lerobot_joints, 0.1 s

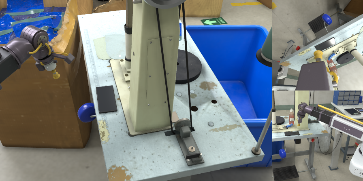R joints 3 98 78 60 -2 -85 -124, 706 -43 930, 23 -5 -97, 84 51 18, 40. Torso joints 531. Camera 110 -756 1690, 62 39 -69, 53 -85 0
{"j1.pos": 3.2, "j2.pos": 98.0, "j3.pos": 78.5, "j4.pos": 59.7, "j5.pos": -1.8, "j6.pos": -84.5, "j7.pos": -123.9, "grip.pos": 100, "t1.pos": 531.2}

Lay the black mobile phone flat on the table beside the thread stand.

{"j1.pos": 4.2, "j2.pos": 95.9, "j3.pos": 74.0, "j4.pos": 55.4, "j5.pos": -2.7, "j6.pos": -73.7, "j7.pos": -118.4, "grip.pos": 100, "t1.pos": 531.2}
